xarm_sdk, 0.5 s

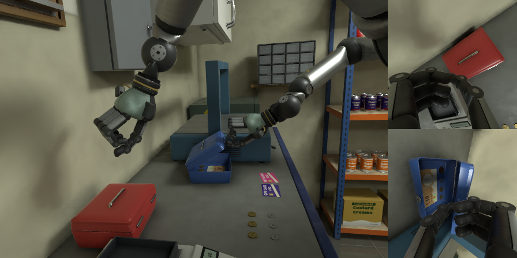R 600 188 130, 63 57 -53, 22 52 82, 0, tips 0 -1 145, 23 11 108, 0 11 109, -23 11 108. L 489 613 219, 20 42 -88, 20 -90 -38, 0, tips 0 0 145, 23 -11 108, 0 -11 108, -23 -11 108. Camera -85 772 385, 82 -52 -22, -55 -83 -6
right.set_servo_cartesian([599.7, 188.4, 130.1, 122.6, 12.0, 139.4])
right.set_gripper_position(0)
right.move_thumb(0.0, -0.8, 145.0)
right.move_index(23.0, 11.0, 107.9)
right.move_middle(0.0, 11.3, 108.6)
right.move_ring(-23.0, 11.0, 107.9)
left.set_servo_cartesian([488.9, 613.1, 218.6, -156.6, -15.6, 6.1])
left.set_gripper_position(0)
left.move_thumb(0.0, -0.1, 145.0)
left.move_index(23.0, -10.9, 108.5)
left.move_middle(0.0, -11.0, 108.2)
left.move_ring(-23.0, -10.9, 108.4)

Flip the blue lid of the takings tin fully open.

right.set_servo_cartesian([644.8, 242.3, 195.7, 122.7, 12.0, 139.4])
right.move_thumb(0.0, 2.6, 143.2)
right.move_index(23.0, 11.1, 107.8)
right.move_middle(0.0, 11.9, 108.4)
right.move_ring(-23.0, 11.1, 107.8)
left.set_servo_cartesian([489.1, 613.1, 218.4, -156.6, -15.7, 6.1])
left.move_thumb(0.0, 0.1, 144.9)
left.move_index(23.0, -11.0, 108.7)
left.move_middle(0.0, -10.9, 108.3)
left.move_ring(-23.0, -11.0, 108.7)
